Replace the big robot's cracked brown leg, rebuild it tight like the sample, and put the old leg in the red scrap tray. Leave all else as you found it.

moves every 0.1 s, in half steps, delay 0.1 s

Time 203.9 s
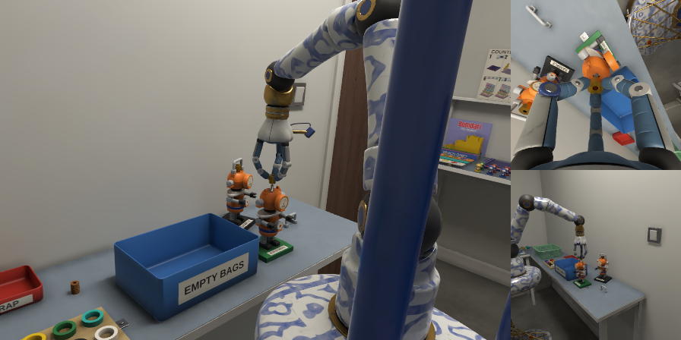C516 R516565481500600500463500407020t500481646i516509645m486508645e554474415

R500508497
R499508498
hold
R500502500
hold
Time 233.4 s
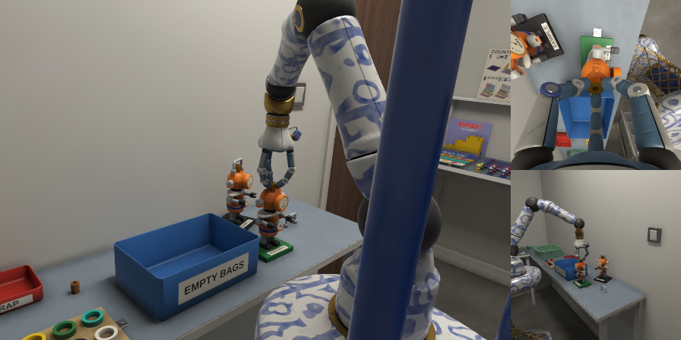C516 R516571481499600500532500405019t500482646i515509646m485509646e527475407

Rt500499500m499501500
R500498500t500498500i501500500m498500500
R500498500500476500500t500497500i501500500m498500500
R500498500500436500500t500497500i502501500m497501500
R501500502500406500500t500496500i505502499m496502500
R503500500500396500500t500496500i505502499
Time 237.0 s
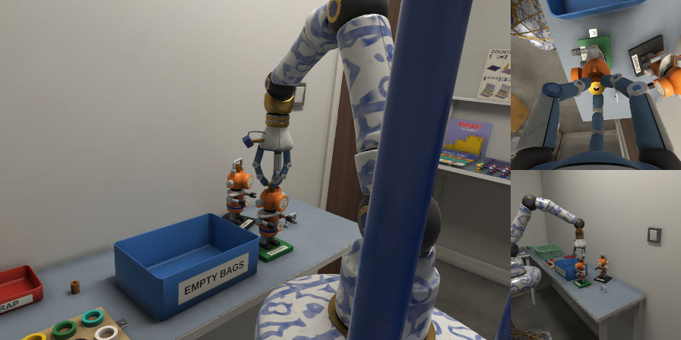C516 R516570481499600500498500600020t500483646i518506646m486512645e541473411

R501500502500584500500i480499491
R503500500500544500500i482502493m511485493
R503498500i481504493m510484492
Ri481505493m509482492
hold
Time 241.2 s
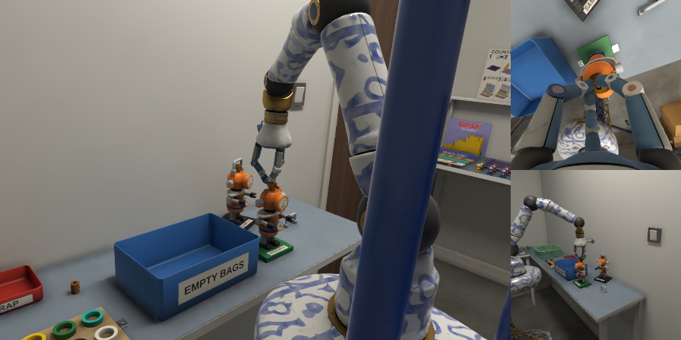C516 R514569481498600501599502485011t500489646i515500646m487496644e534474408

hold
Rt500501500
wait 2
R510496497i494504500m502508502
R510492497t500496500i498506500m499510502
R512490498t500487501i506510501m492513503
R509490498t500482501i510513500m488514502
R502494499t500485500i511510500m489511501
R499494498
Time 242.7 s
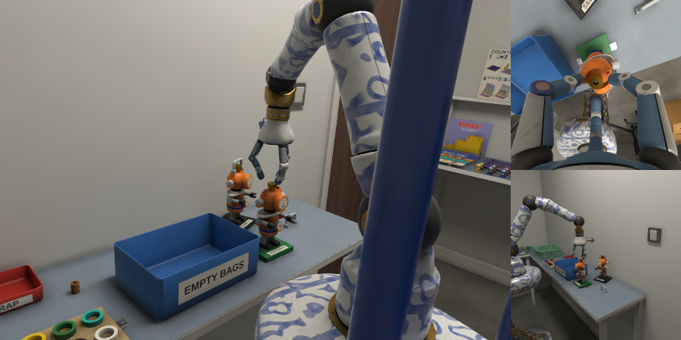C516 R516566481499600500599501486044t500470647i526515647m474515647e534473407

R500490503500494500500
R501482507500484500500t500503500i498499500m503498500
R505480519500458500500t500503499i497498499m503498499
R508486532499432498500i497498499m503498499
R511492545499414498500t500501500i499500500m501500500
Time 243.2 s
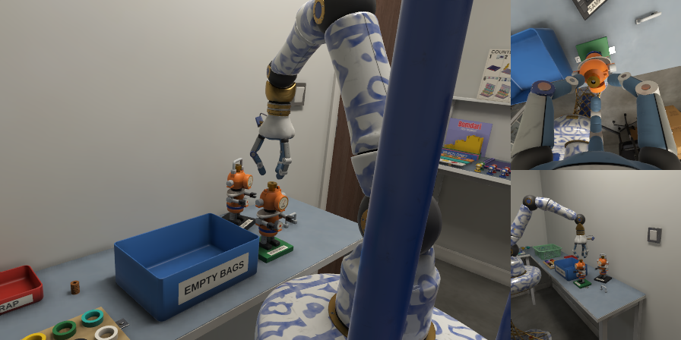C516 R516563484499600500600501507039t500473646i524514646m476514646e535473408

R513500551500408500500t500501500i498499500m502499500
R514508553500406500500t500501501i500500501m501500501
R516516551500404500500t500501500i498499500m502498500
R518524547500404500500t500502499i498499499m502498499
R520530543500406500500t500500501i499500500m499500500
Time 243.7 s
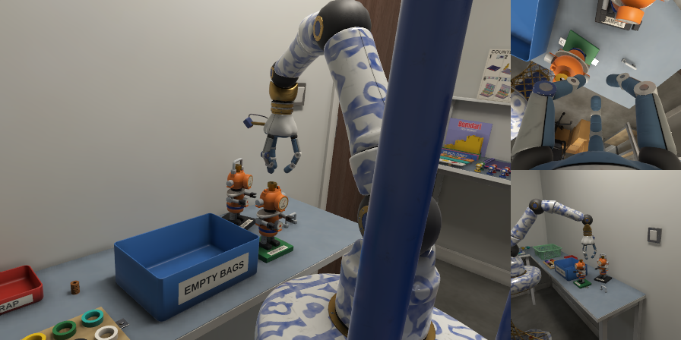C516 R520565497500600500561501579036t500474646i523513646m478513647e537479419

R520536541500406500500t500499500m499501500
R521540539501404502500i501500501
R523544538501404502500
R523544535500406500500
R520546535500406500500
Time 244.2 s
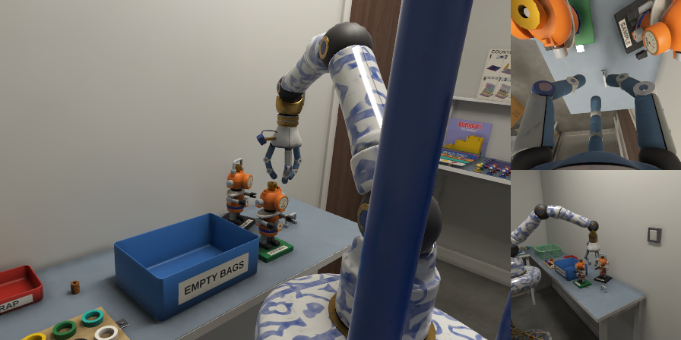C516 R525575507499600500480500598036t500474646i523513647m478513646e543487431

R520546535500404500500
R522548534500404500500
R522548534500404500500
R522548534500406500500
R520548535500406500500
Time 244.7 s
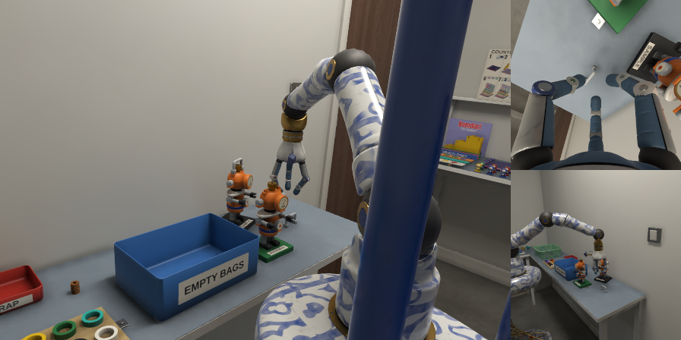C516 R531587516500600499413500549036t500474646i523513647m478513646e549498441

R519546533500408500500
R519542531500414500500
R516532523503434500500
R510522515503456500500
R503510507502478499500
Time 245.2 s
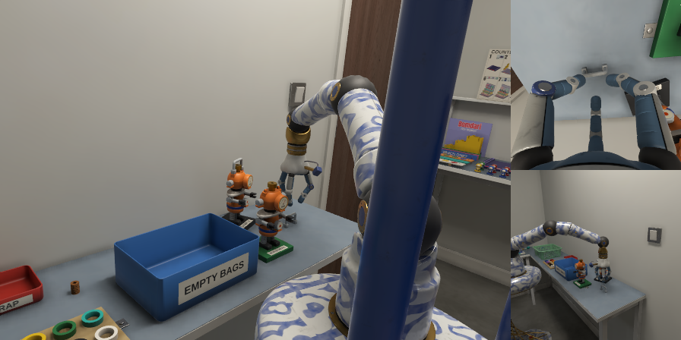C516 R536598524500600500402500480036t500474646i523513647m478513646e554511448

R501502502500494500500
hold
hold
R500512497500496500500
R502526496500494500500
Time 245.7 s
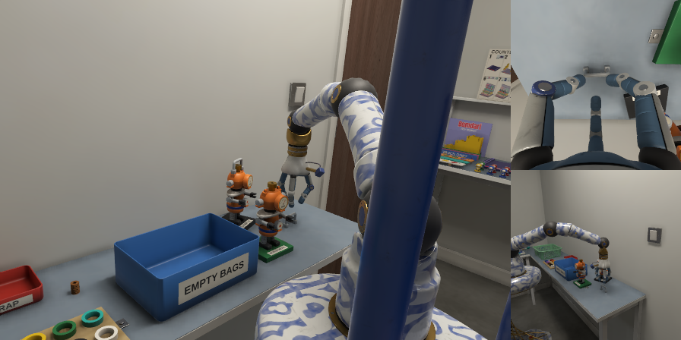C516 R536599525500600500403500474036t500474646i523513647m478513646e554512449

R503540495500494500500
R502546496500496500500
R500540497
R499528498
R500512500
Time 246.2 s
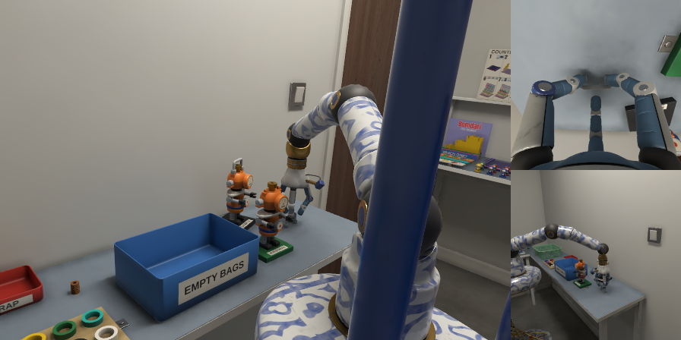C516 R536609524500600500405500470036t500474646i523513647m478513646e555516450

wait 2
Rt500502500i497499500m502499500
Rt500504500i495498500m504498500
Ri495497500
Rt500504500i495497499m504498500
Rt500504500i495497499m504498500
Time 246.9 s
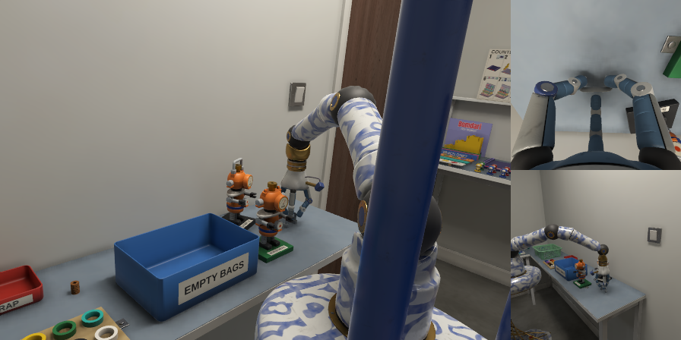C516 R536610524500600500405500470029t500477646i519511647m480512646e555517451

Rt500504500i495497500m504498500
Rt500504500m504498500
Rt500504500i496498500m504497500
Rt500504500i496497500m504497500
Rt500504500i496497500m504497500
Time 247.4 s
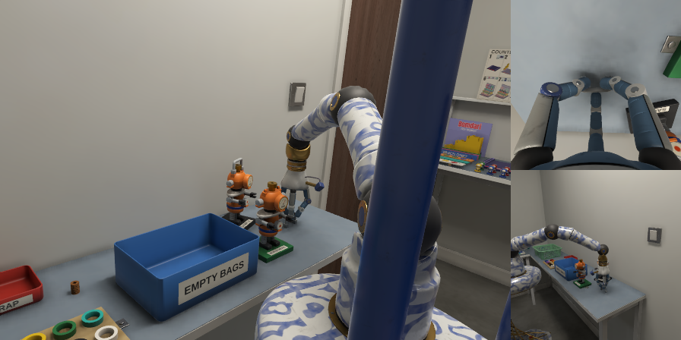C516 R536610524500600500405500470017t500483646i513508647m486509647e555517451

Rt500504500i496497500m502499500
Rt500504501i499500500m500500499
Rt500505500m500500499
Rt500501500i498500499m502499499
Rt500502498i493497497m507496497
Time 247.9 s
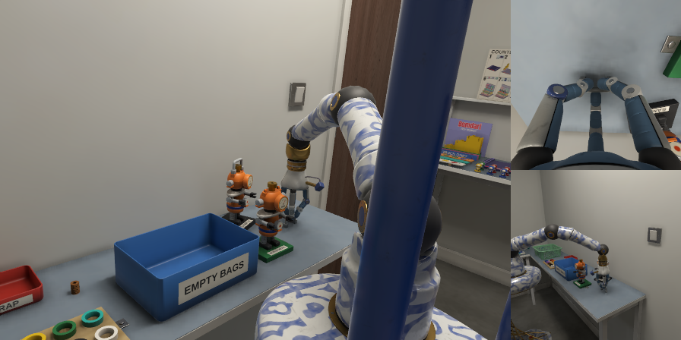C516 R536610524500600500405500470011t500488647i511505647m486508647e555517451

Rt500503497i492496496m509495496
hold
Ri494498497m507497497
Rt500503499i495500498
hold
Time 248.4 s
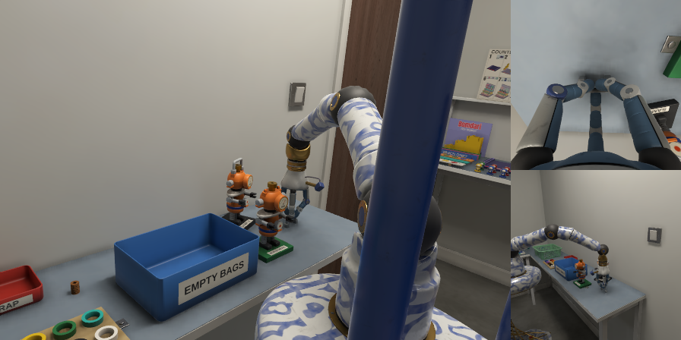C516 R536610524500600500405500470007t500489645i508503646m487507647e555517451

Rm507496497
Ri494500498m508495496
R500498500i493500498m509495496
R500494500t500503499
R500488500
